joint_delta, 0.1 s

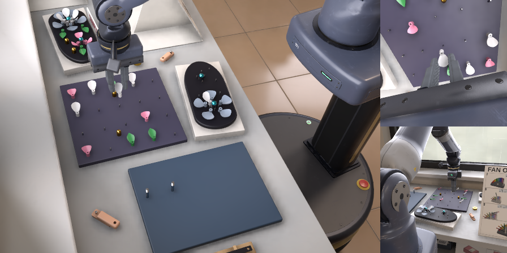R joints 11 63 60 0 57 84, 626 -113 76, 0 0 -100, 100 -10 0, 19. Torso joints 540. Base. Camera 863 580 815, -35 -53 -77, -88 47 7

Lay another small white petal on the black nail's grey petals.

R493469540500492377481 B500500500
